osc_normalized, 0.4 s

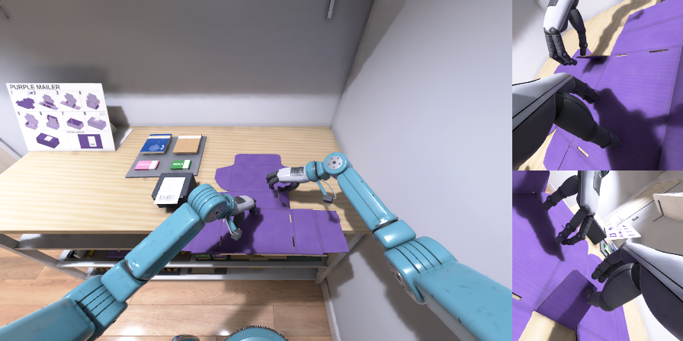R 568 -81 862, 24 26 -94, 13 94 30, 24, tips 16 32 122, 21 68 124, 4 73 124. L 449 39 834, -6 1 -100, -80 59 6, 77, tips 15 -4 126, 21 -94 127, 4 -97 126. Base. Head 0 46. Camera 138 0 1397, 70 0 -72, 0 -100 0

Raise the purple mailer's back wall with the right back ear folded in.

[0.002, -0.108, 0.016, -0.150, 0.078, 0.054, 1.00, -0.001, 0.040, -0.010, 0.000, -0.046, -0.010, 0.000, -0.053, -0.008, 0.072, -0.096, -0.010, -0.016, -0.025, -0.427, -0.62, 0.002, -0.054, 0.006, 0.000, 0.030, 0.007, 0.000, 0.026, 0.000, 0.000, 0.000, 0.000, 0.000, 0.000]
